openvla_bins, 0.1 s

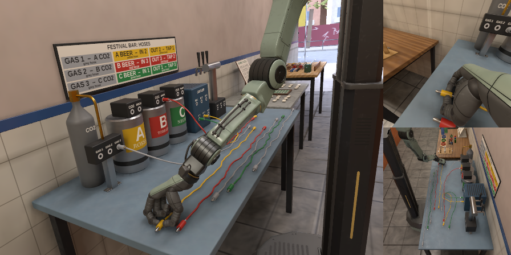R -87 296 783, -5 99 -12, -87 2 49, 0, tips 22 42 127, 26 70 129, 8 52 82, -13 49 73. Base. Camera 1309, -9 -95 -31

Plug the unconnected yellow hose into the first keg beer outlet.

128 128 128 128 128 128 0 128 128 128 128 128 128 128 128 128 128 128 128 128 128 128
